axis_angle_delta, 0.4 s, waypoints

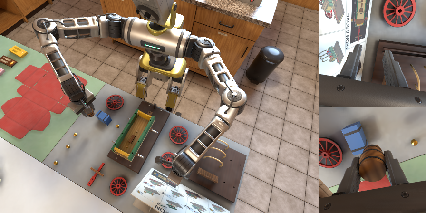R 437 -218 155, 0 0 -100, 95 -30 0, 38. L 559 284 144, -1 0 -100, -98 20 1, 36. Base. Camera 697 235 953, -45 -14 -88, -34 94 2

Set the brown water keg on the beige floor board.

right position: -0.2 14.0 8.2; rotation: -0.05 0.02 1.00 5.1; gripper: 3.0
left position: 0.0 0.0 0.0
base: 0.0 0.0 0.0
